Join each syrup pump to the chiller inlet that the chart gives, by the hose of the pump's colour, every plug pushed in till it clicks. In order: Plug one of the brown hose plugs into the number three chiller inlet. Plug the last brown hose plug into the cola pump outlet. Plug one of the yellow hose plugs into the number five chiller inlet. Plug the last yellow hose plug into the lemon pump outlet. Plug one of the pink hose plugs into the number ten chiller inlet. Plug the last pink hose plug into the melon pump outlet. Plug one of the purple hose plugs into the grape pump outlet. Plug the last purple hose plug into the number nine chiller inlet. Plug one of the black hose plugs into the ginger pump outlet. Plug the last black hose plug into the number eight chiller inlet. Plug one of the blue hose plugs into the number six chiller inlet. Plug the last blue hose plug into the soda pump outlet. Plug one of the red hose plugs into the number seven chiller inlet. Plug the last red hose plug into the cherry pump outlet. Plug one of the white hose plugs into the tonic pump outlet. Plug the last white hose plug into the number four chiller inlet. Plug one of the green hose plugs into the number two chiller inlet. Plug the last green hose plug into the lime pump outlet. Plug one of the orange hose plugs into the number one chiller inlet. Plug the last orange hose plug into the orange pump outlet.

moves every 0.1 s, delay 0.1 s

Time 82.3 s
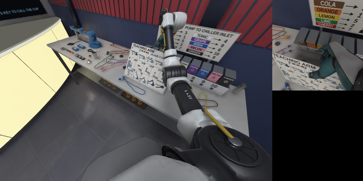C550 R538579428441580512556530577063t515498626i518596626m504557610r489543597l480536579e542572332 E475548

Rm500522501r501534506l492551503
Rm500510499r501516498l499525492
Rr500507498
R499498500t500511501i500488501m500488500r500492499l502490504
R497498504500499500500t500514501m500488500
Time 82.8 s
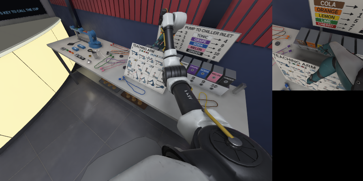C550 R538579428441580512556530577096t515488623i521605625m504605625r487603623l471602604e542572332 E475548

R496500503499498501500t500514501i500489500m500489500r500489500l500488504
R495505499497499502500t500512500i500491500m500488500r500489500l499495501
R496510494496500503500t500512500i500490500m500488500r500489500l499499499
R496512492496500503500t500505500i500490500m500494500r500490500l499502499
R496512492496500503500t500504500i500497500m500495500r500495500l499503498
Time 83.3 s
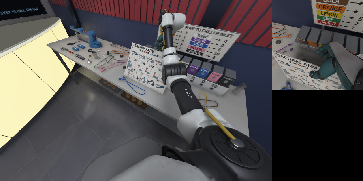C550 R536581429439579508554535576061t515509625i521585626m504584626r487585622l473583611e541570332 E475548

R496512492495500504500t500499500m500499500l499501498
R495512492495500504500t500509499i500497499m500497499l499500498
R495512492495500503500t500503500i500498500m500499500l500503498
R495512493496500503500t500512498i500493499m500496499l500500499
R495511493496500503500t500498500i501500500m500499500l500499500
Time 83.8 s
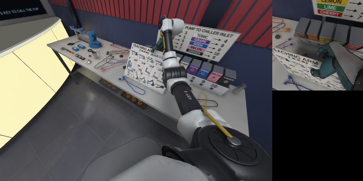C550 R534588425434575502552544573048t515516624i521579625m504580625r487581622l472583609e543574332 E475548

R497509493496500502500i500501500m500501500
R498504495498500501500
hold
hold
hold
